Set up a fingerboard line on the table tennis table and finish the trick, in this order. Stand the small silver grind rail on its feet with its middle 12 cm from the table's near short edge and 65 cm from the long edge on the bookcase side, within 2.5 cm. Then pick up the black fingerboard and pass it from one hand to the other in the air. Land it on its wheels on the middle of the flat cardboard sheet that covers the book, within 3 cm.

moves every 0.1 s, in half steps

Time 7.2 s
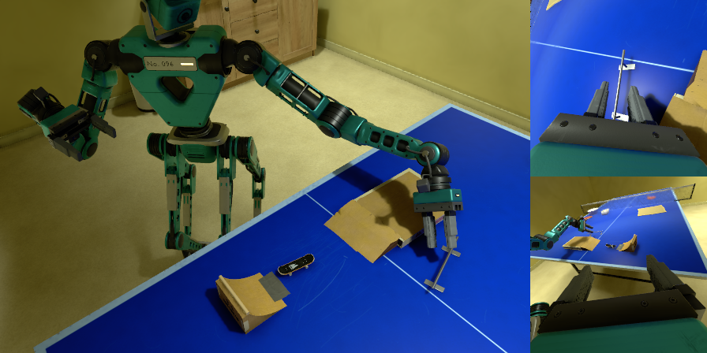C541 R397630430582526449448501415094e344677498 L599682383501567426436557550035e548652477

L508540474500498500486
L510542472
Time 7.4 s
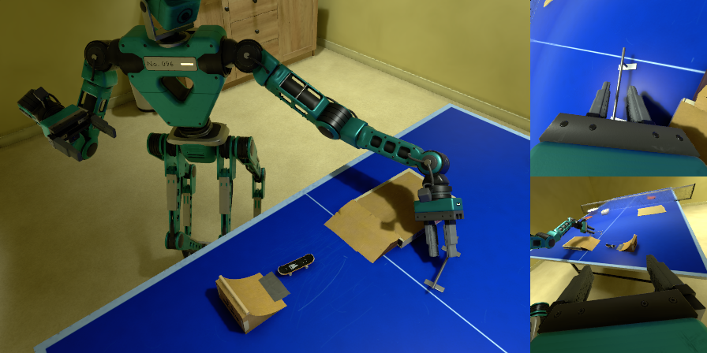C541 R397630430582526449447501415094e344677498 L600687380502567426435557550027e547650473

L510530478
L504514488
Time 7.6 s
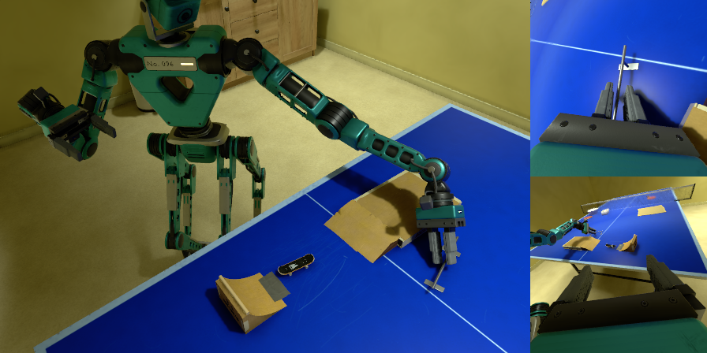C541 R397630430582526449447501415094e344677498 L601690378502567426435557550021e546646469

L501504497
hold
L500500500500500500484
